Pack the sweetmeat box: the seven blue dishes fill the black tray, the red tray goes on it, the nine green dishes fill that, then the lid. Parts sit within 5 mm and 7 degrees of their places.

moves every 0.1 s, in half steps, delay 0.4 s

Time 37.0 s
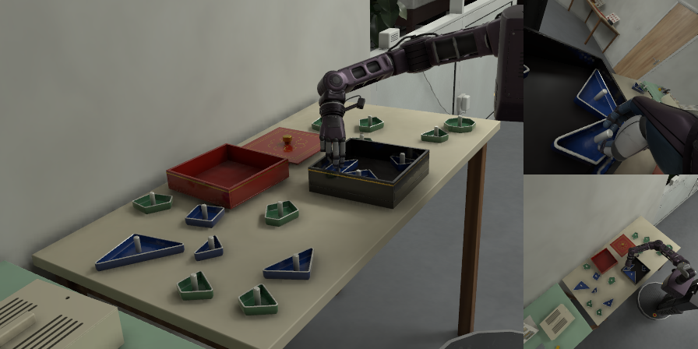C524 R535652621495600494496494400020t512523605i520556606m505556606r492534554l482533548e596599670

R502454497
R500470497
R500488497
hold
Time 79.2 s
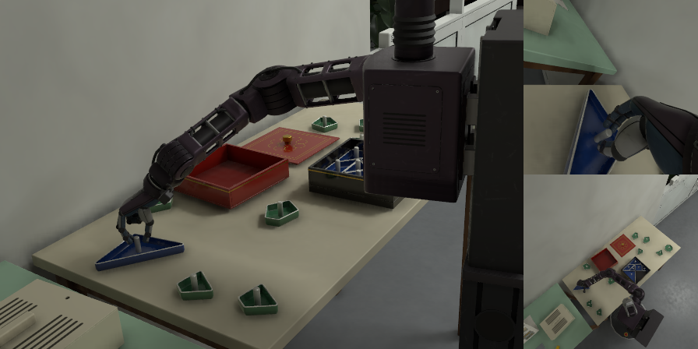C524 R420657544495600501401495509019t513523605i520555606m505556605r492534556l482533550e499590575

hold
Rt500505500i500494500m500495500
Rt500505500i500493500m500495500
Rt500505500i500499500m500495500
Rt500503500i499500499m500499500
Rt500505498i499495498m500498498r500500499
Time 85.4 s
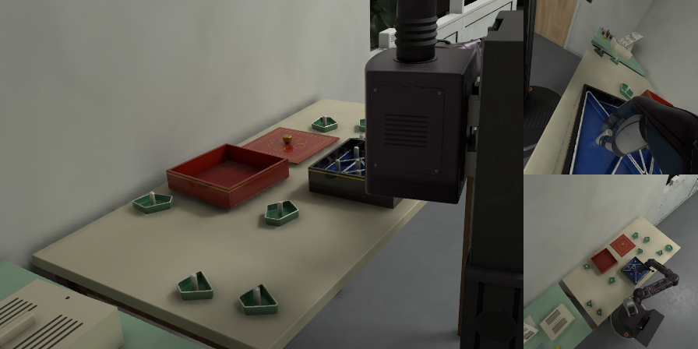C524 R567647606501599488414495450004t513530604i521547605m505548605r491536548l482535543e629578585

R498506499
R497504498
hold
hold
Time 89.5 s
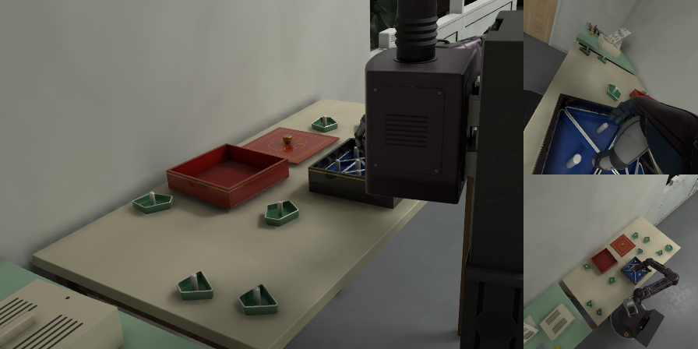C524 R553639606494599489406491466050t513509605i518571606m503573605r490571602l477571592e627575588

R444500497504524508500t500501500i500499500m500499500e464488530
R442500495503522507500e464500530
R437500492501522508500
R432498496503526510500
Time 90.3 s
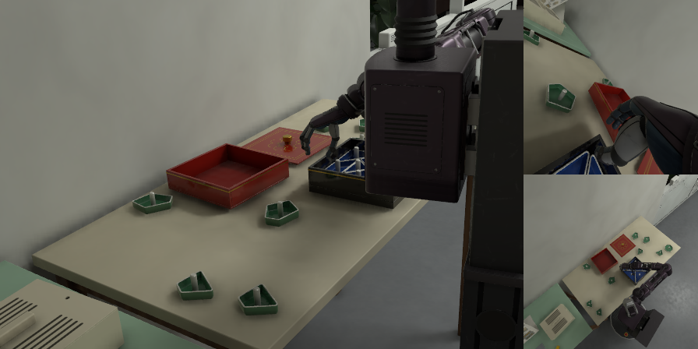C524 R519639605478597498403478512037t512515604i518565606m503565605r490565603l477567592e611577603

R386504498511546513500
R403512495509540511500
R437518495507528507500
R468520497
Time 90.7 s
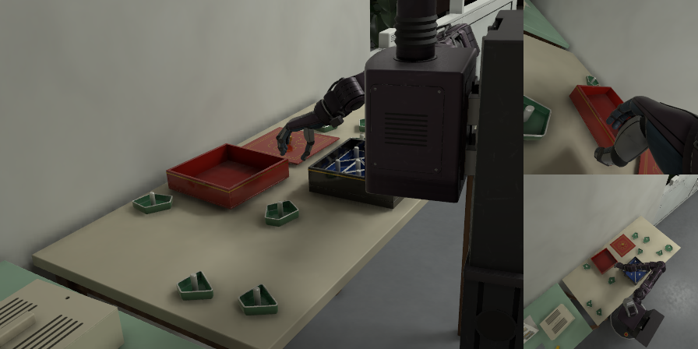C524 R501639605474596508410473534038t512514604i518565606m503565605r490565603l477567592e590580613

R490514497
hold
hold
hold
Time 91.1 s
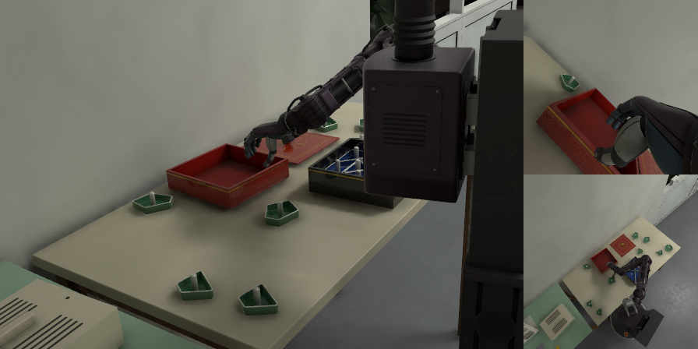C524 R483641605471593520423465553038t512514604i518565606m503565605r490565603l477567592e567581616

hold
hold
R501500498
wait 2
R503506500
R503518500
R500534500
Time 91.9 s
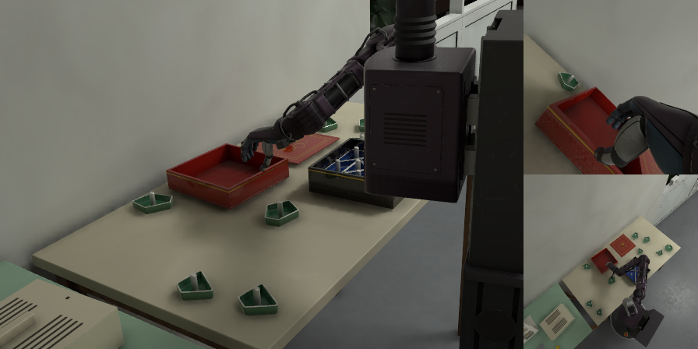C524 R483643605471593520423464553038t512514604i518565606m503565605r490565603l477567592e566581616

R500546497
R500550497
R501548498e480514498
R501542498
R500532497
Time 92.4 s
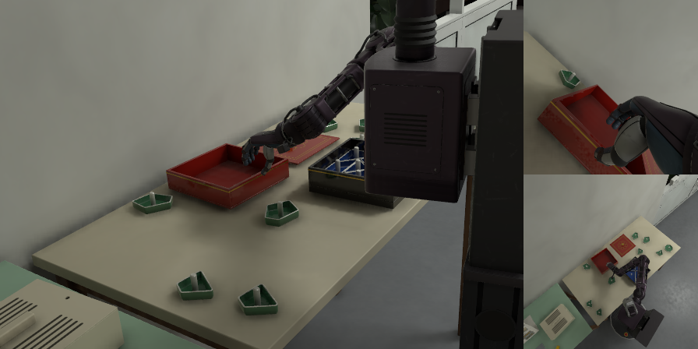C524 R483648606471593520423464553038t512514604i518565606m503565605r490565603l477567592e564584616

R500522497
R500512500
hold
R500500497
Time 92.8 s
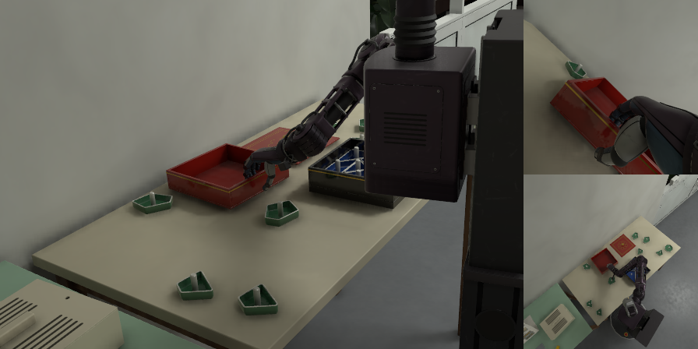C524 R483658606471593520423464553038t512514604i518565606m503565605r490565603l477567592e560587615

hold
hold
Rt500505500i500494500m500495500r500495500l500496500
hold
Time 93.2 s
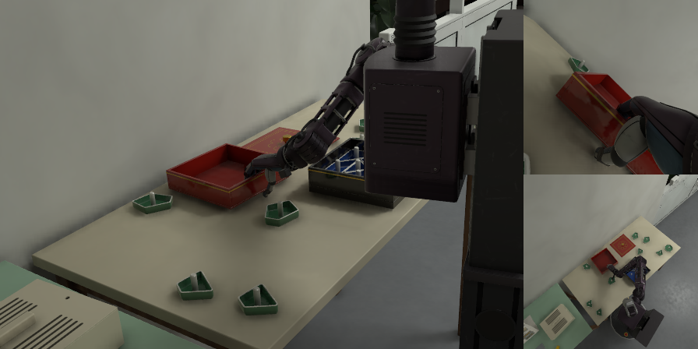C524 R483660606471593520423464553038t512514604i518565606m503565605r490565603l477567592e560588615

Ri500494500m500495500r500494500l500496500
Rt500504500i500494500m500495500r500494500l500496500
Rt500504500i500494500m500495500r500494500l500496500
Rt500504500i500494500m500495500r500494500l500496500
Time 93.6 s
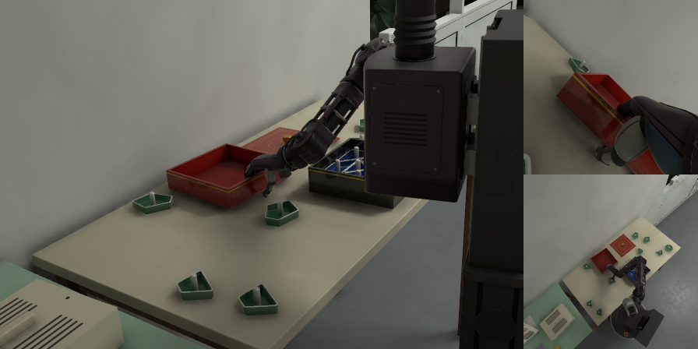C524 R483660606471593520423465553031t512517604i518560606m503561605r490562603l477564592e560588615

Rt500504500i500494500m500495500r500494500l500495500
Rt500504500i500494500m500495500r500494500l500495500
Rt500504500i500494500m500495500r500494500l500494500
Rt500505500i500499499m500495500r500494499l500494500
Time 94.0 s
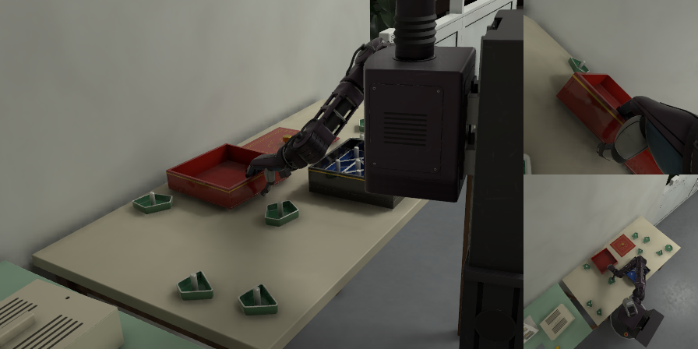C524 R483660606471593520423464553020t513522604i518553606m503555605r490554603l477559592e560588615

Rt500505500m500495500r500494499l500494500
Rt500505500m500495500r500495500l500494500
Rt500499500m500495500l500494500
Rt501508497i500497499m500499499r500498499
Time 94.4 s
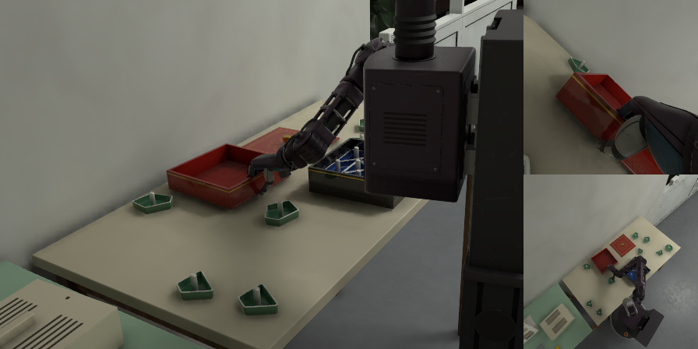C524 R483660606471594520423465553009t513526605i518548606m503549605r490547602l477552592e560588615

Rt503524490i499489496m500495497r501496498l501498499
Rt505537480i499482492m501492495r501496498l501498499
Rt506538476i499482491m501490494r501494497l501497499
Rt505537477r501493497
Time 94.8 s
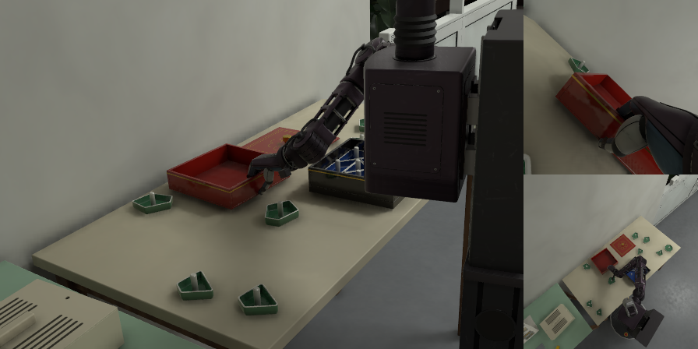C524 R483660606471593520423465553006t513528605i518548605m503545606r489544603l476546592e560588615

Ri499481491m500489494
Ri499481490l502496499
hold
hold
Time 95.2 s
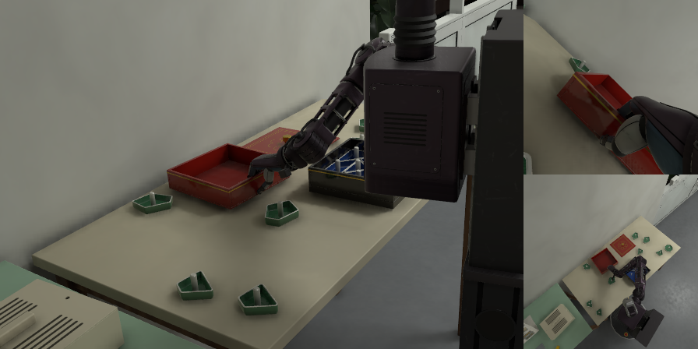C524 R483661606471594520423465553001t514532604i517546604m504545605r489544602l476545592e560588615

hold
R501486498
R501472498
R500448497t503536478l500498499
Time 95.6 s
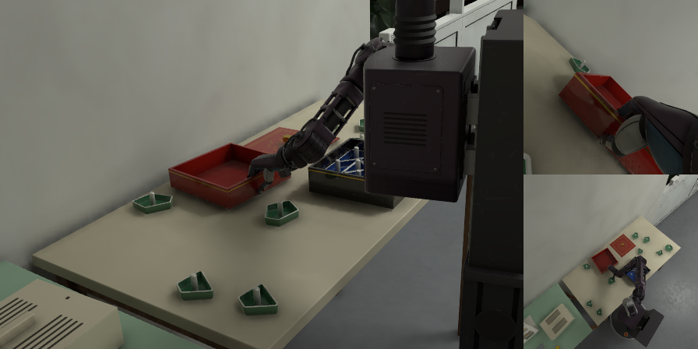C524 R483661606471594520422465553001t514531604i517546604m501544604r490543602l477544592e560588615

R500430497
R501420496
R502422497
R501438498e519474501
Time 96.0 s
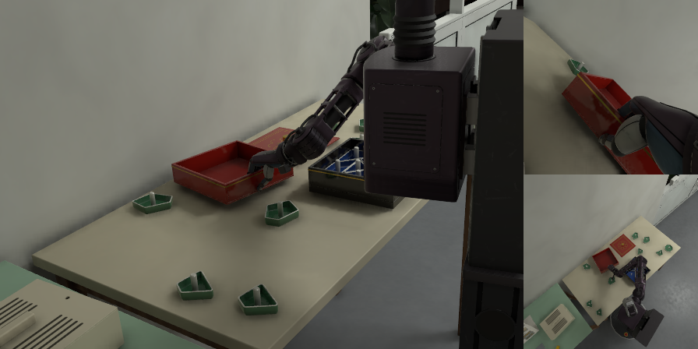C524 R483655606472594519423466553001t515531604i517546604m501543604r490541602l478542591e562586616

R500460497
R500478497
hold
hold
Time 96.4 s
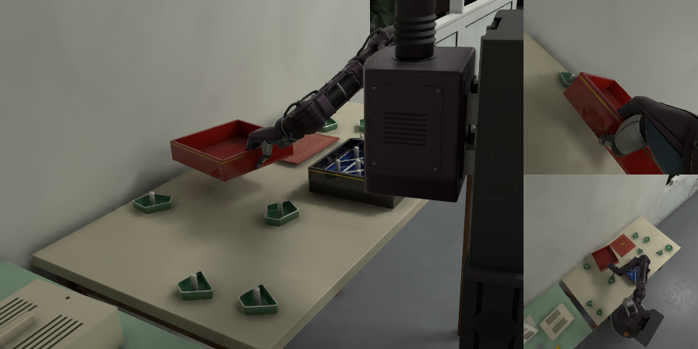C524 R483640606471594519423465553001t515531604i517546604m501543604r490541602l477542591e568580616

Rt501536478i499480489r500497499
R500498497503500502500
B496505495
Rr501498499 B489514486
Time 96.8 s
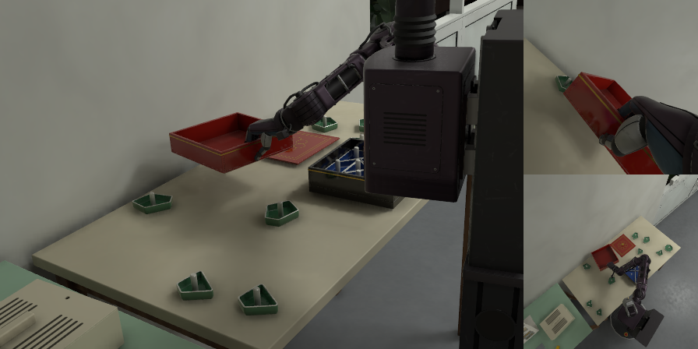C524 R483638606471594519423466553001t515531604i517546604m501543604r490541602l477542591e569579616

B481524475
B474532466
B468540459
R502496497503500502500t500536478r501496498l501499500 B464546453
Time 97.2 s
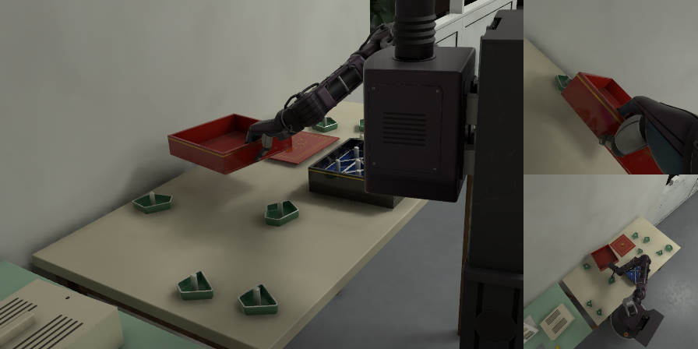C524 R486639605472594520424466555001t514531604i518546604m501543604r489541602l477543591e571579613

B462550449
B461551448
B462549450
B464546453
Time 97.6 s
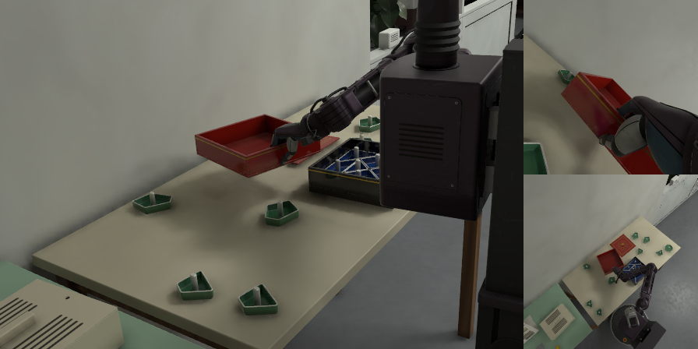C524 R505638592474594523431465563001t514531604i518546604m501543604r490542602l477543591e590579591

B468541457
B474535464
R497498500 B480526473
Rt499536478m503490494r500496498l501499499 B486516483
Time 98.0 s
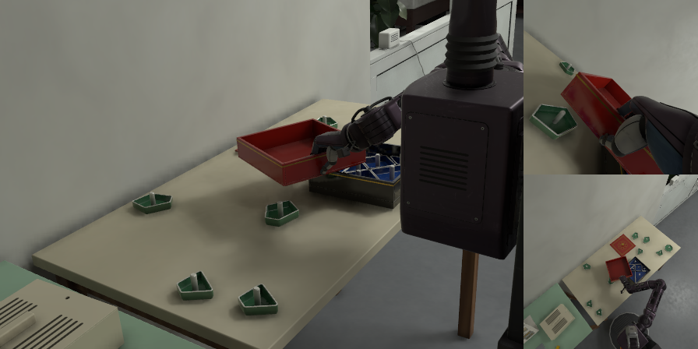C524 R526638574478594527441465573001t514531604i518546604m501543604r490542602l477543592e611579560

B494506493
hold
Ri498480489r501497499l501498499
hold
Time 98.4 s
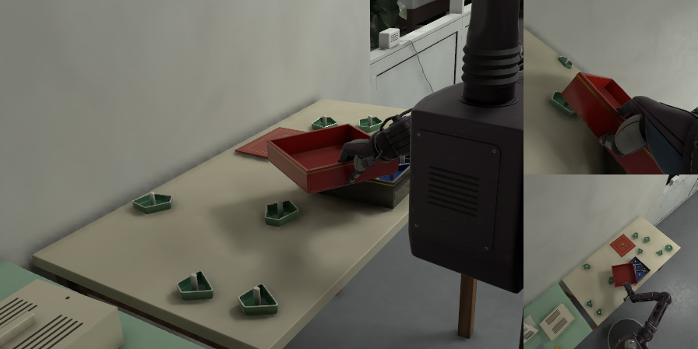C524 R537638562480594529448465578001t514531604i518546604m501543604r490542602l477543592e620579541

hold
hold
hold
hold
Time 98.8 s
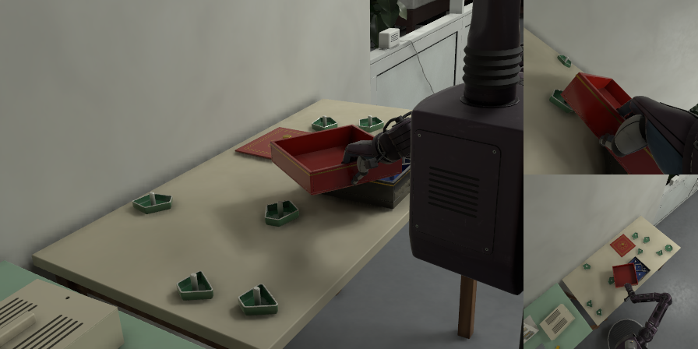C524 R537639563480594529448465578001t513531604i518546604m501543604r490542602l477542591e620579541

R497496508t499535479
R493494520
R489494539503494500500
R488494555503490500500
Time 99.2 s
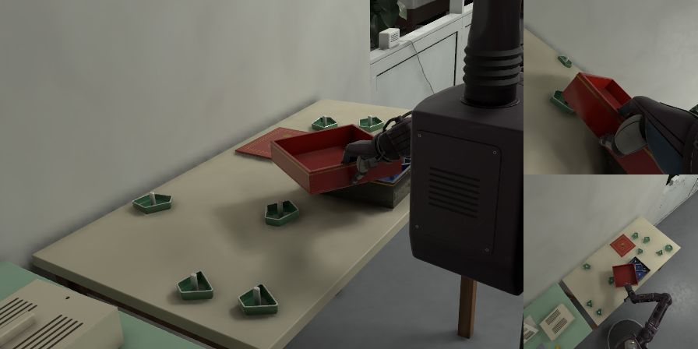C524 R537638563480594529448465578001t513531604i518546604m501543604r490542602l477542591e620579541

R487494570504488501500
R489492578504486501500
R494490584502484501500
R502490583502482501500
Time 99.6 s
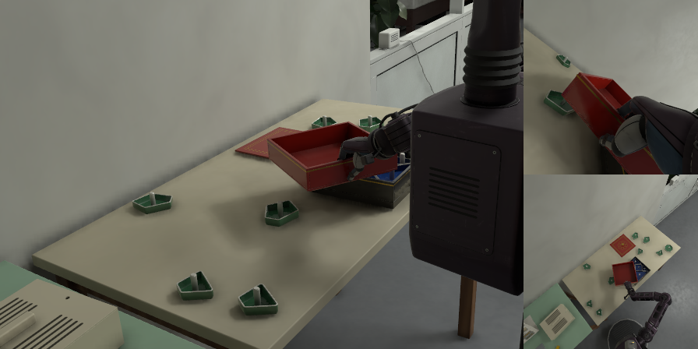C524 R535638571480594528445465576001t513531604i518546604m501543604r490542602l477542591e619578541

R517490576504480501500t498535479i499479489r500498498
R528490567504480501500
R544490556504480501500
R552488544503480502500r501496498
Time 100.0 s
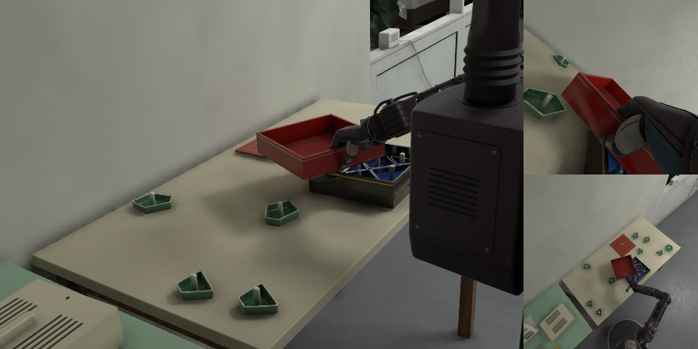C524 R533638588477594525436466569001t513531604i518546604m501543604r490542602l477542591e617577542

R547486526505484503500
R539488511503490502500
R533494502503492500500
R532494500501492498500
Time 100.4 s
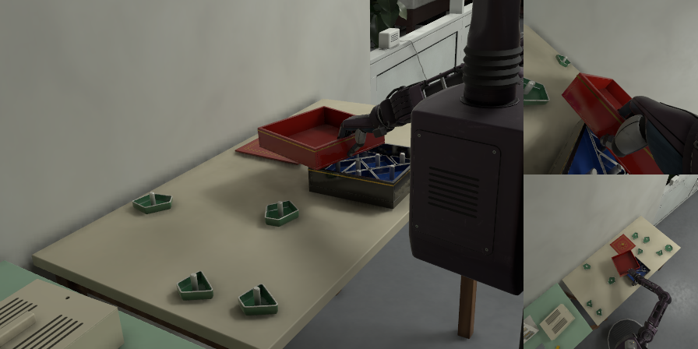C524 R542637601473594522426465558001t512531604i516546604m501543604r489542602l476542591e617572542

R538496498501492498500
R558494495500490500500
R575492487502486501500e564532472
R581492479503486502500t498535480i500479488m503489494r500497499l501498499e568534463
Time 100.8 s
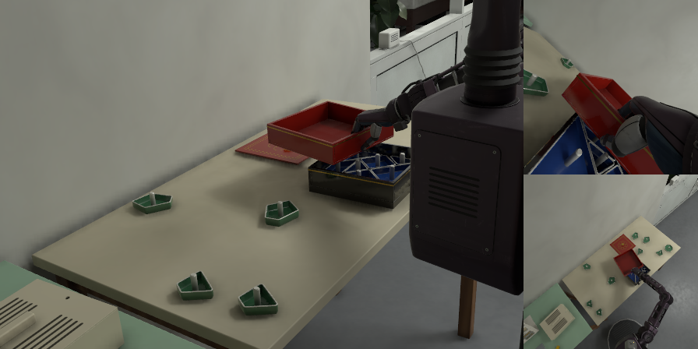C524 R549636603471593521422464552001t513531604i516546604m501543604r490542602l477542591e619569541

R580496474504486501500e567534462
R563500474503488500500m502490494e548530468
R548506478502492501500t498535479m500493496r501498499e533526474
R529508486503496502500t498536479m499495497e518516486
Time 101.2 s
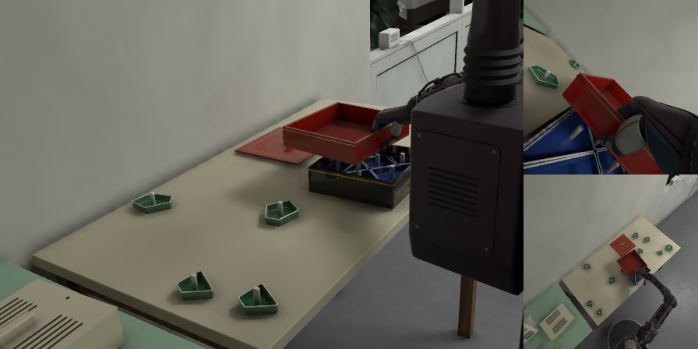C524 R564636601470594517418465546001t512531604i516546604m502543604r489542602l476542591e631574535

R516508492e507510493
Rm501492495r501496498e501504498
hold
hold
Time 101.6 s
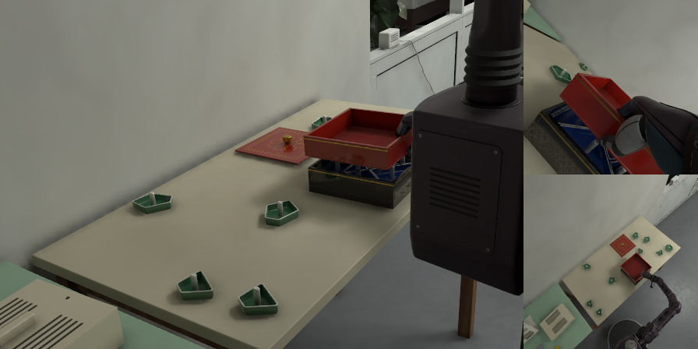C524 R575638598469594516415465540001t512531604i517546604m503544605r489542602l476543591e638579530

Rm500493496l502497499
hold
hold
R499492494500500503500
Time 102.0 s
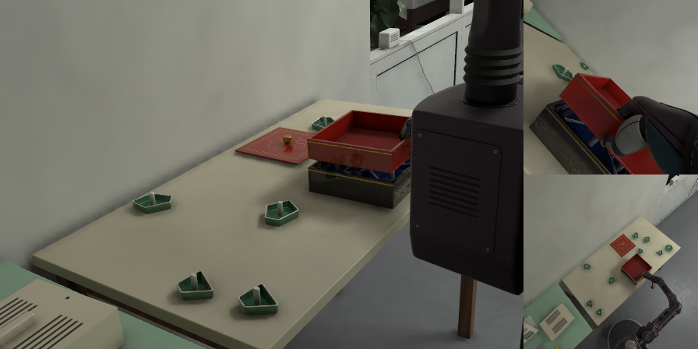C524 R575639597469594516415465540001t512531604i517546604m504544605r490542602l476543591e639579530

R499490492
hold
Rr500497499l503496499
hold
R500496497
R501498496503498502500
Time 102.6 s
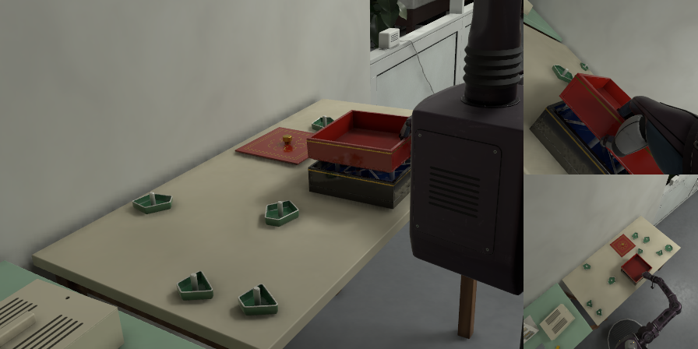C524 R575638597469594515415465540001t512531604i517546604m504544605r490542602l476543591e639579530

R501502496504494505500
R501506496503492507500
R500508497t499535480r500498499l503497498
R500506497
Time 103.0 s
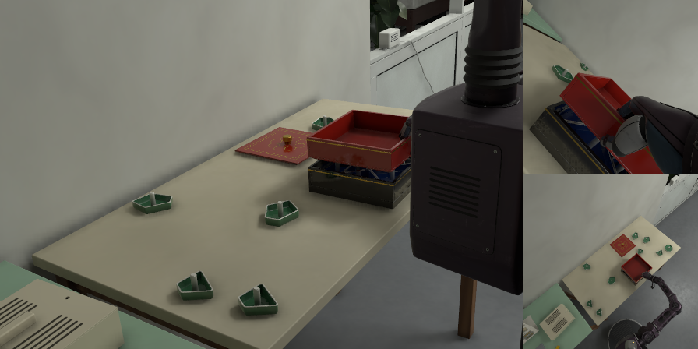C524 R575639597469594516415465540001t512531604i517546604m504544605r489542602l476543592e639579530

R498502496
Rr501499500l503496498
hold
hold
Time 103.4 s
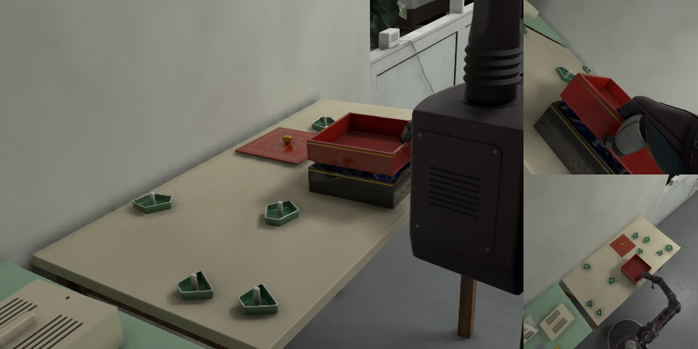C524 R575641597466593515415463536001t512531604i517546604m504544605r489542602l477543591e637578531

R501494496
R501494496502500504500
R501500496
R501506496
R500508497
R500506497e497506500
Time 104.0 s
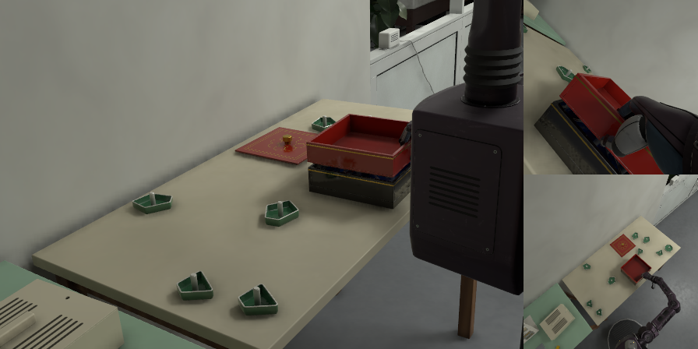C524 R575641597466593515415463537001t512531604i517546604m504544605r489543603l477543591e637578531

R501502496e500508497
R501500496e500506497
R501498496e498504499
Rt500535480m500494497r500498498e501504498
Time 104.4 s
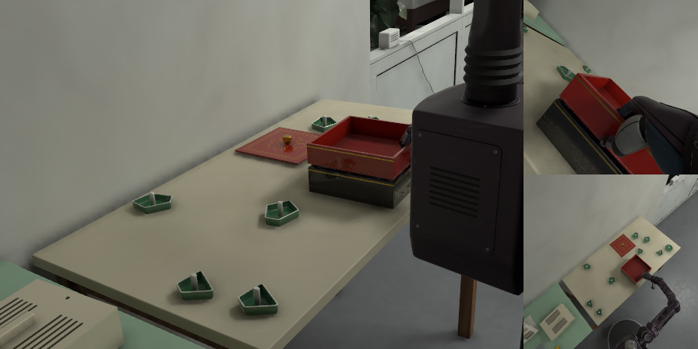C524 R575644597465593515415462537001t512531604i517546604m504544605r489543603l477543591e636579532

hold
hold
R498496496501500498500t499527487i499484492m500495497r501497499l502497499
Rt499510497i500494498m500498499r500499500l501499500
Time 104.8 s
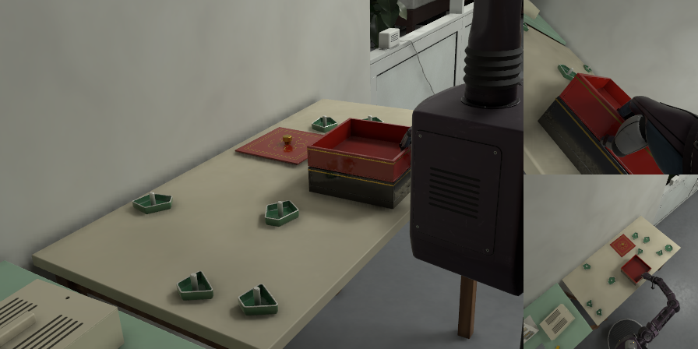C524 R575645597465593515415462536001t512531604i517546604m504544605r489543603l477543591e636580532

R500496497502500501500t500499500i499501500m500501500r500501500l500501500
Rt499497500i499503500m500504500r500504500l499503500
Rt499496499i500505500m500505500r500505500l500504500
Rt499485499i500519500m500516500r500518500l500519500
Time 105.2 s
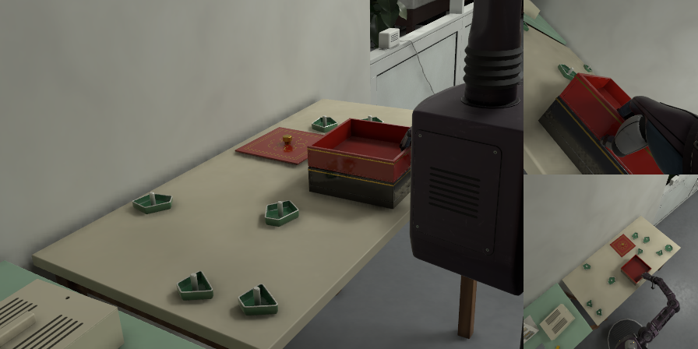C524 R575645597467593514414464537002t513530604i519546604m503544605r489542602l477543591e635580532

Rt500485500m500514500r500515500l500520500
Rt500490500i500510500m500513500r501510500
Rr500508500l501507500
hold
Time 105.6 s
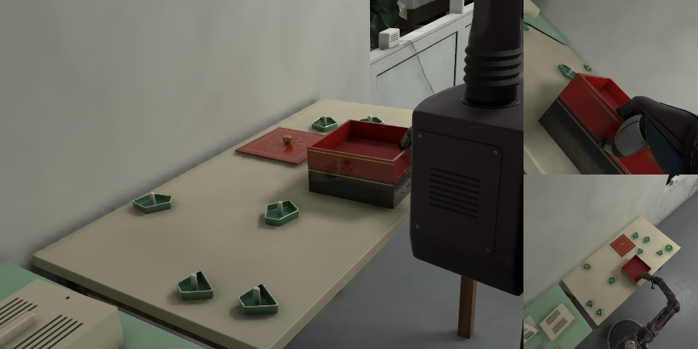C524 R575645597466593515415463536011t513526604i518551604m503549605r489547602l476547592e636580532

R498496499r500504500
R498488499t500501500
R500476497
R498458496
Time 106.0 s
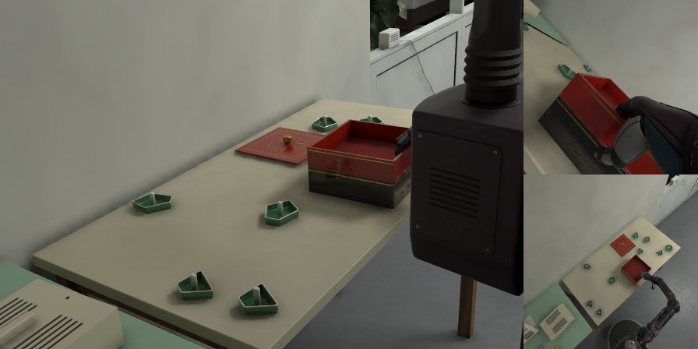C524 R575645597466593515415462536038t512513604i518565605m503564605r489563602l476566592e636580532

R498442496
R500436497
R500438497
R498452499
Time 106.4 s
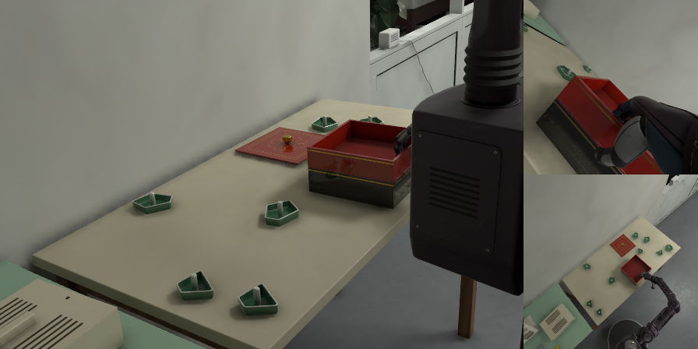C524 R575641597466593515415463536038t512514604i518564605m503564605r489565602l477567592e638579530

R498468499
R497484498
hold
R500498497
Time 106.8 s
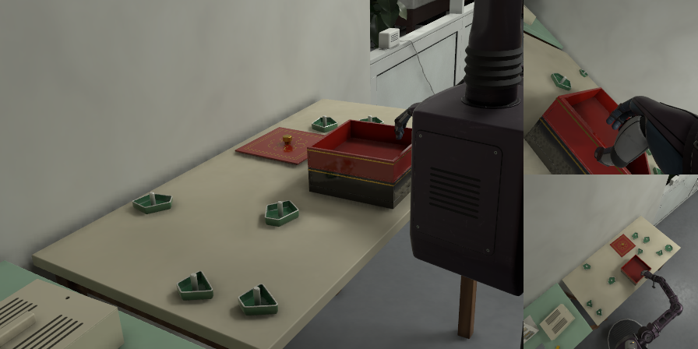C524 R575629597466593515415462536037t513514604i518564605m503564605r489565602l477567592e642580527

hold
hold
Rt500497501i500504501m500502500r500499499
Rt500490502i501512502m501508501r500488495l501495499
Rt500482500i502516501m501516501r501472479l503480493
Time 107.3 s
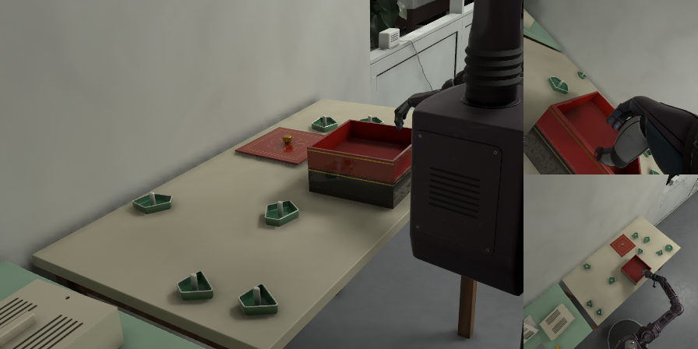C524 R575626597466593515415462536037t513514604i518564605m503564605r489565602l477567592e642580527

Rt500480498i502519498m502521500r502471464l506467476
Rt500485498m502517499r501484462l504474463
Rr500496476l502489468
Rr500500490l500499485
Ri500501500m500501500r500501497
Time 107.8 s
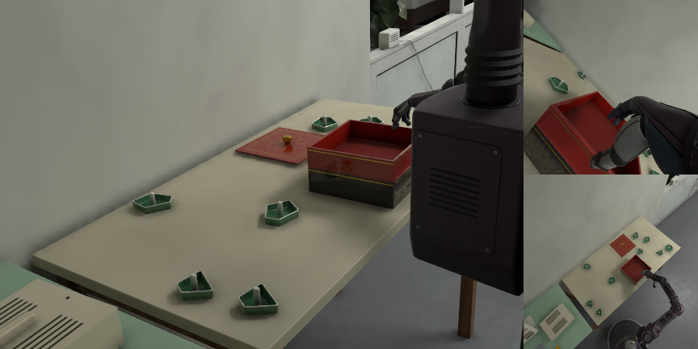C524 R575626597466593515415462536071t512498605i519582606m504580606r491537581l480544583e642580527

Rr501500499l501500498
hold
hold
R498486499l500500499
